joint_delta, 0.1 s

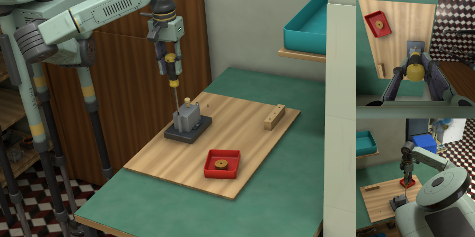R joints 69 117 -66 106 -57 103 134, 627 -46 258, 0 0 -100, -100 -5 0, 31. Torso joints 611. Base. Camera 1503 -1283 1008, -49 70 -52, 85 52 -11

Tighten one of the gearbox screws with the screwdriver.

R502505496504502494588469 T499 B500500500
